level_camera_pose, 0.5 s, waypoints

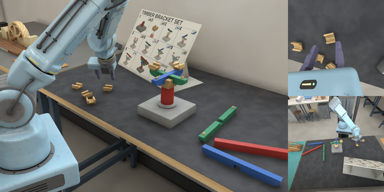R -129 460 1096, 10 91 40, 98 -1 -21, 48. Base. Camera 1352, 0 45 90, 100 0 0
R468615524510591540598499479048 B500500500

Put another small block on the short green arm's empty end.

R467628526508591540598500481048
